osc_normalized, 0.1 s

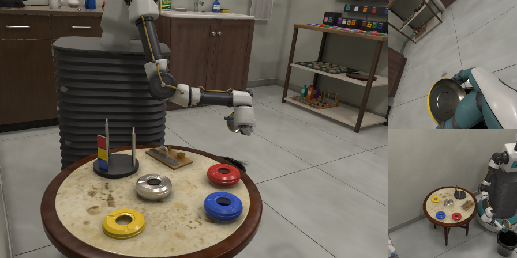R 497 -183 519, -26 90 -36, 93 12 -36, 91, tips 14 -7 124, 23 99 126, 6 99 126, -10 43 56, -22 42 50. Base. Camera 8 -1468 1030, 21 90 -38, 98 -20 6

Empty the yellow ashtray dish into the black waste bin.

[0.012, -0.067, 0.032, -0.151, -0.075, 0.035, -0.58, 0.000, 0.000, 0.000, 0.000, 0.000, 0.000, 0.000, 0.000, 0.000, 0.000, 0.000, 0.000, 0.000, 0.000, 0.000, 0.000, 0.000, 0.000]
